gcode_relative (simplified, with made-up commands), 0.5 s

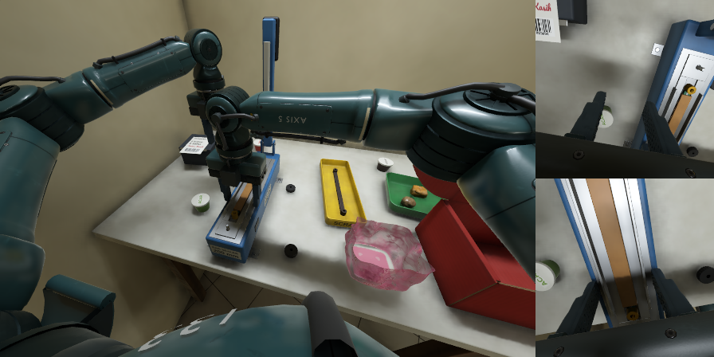R 383 154 92, 0 0 -100, -1 -100 0, 63. L 514 261 163, 0 0 -100, -2 -100 0, 46. Base. Head 14 40. Camera 111 21 403, 74 19 -64, 25 -97 0

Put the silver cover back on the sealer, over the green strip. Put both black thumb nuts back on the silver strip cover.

T1 G91 G1 X-13.0 Y-27.2 Z45.4 A0.0 B0.0 C12.9 S45.7
T2 G91 G1 X0.2 Y-30.4 Z-5.6 A1.4 B-2.9 C6.7 S45.7
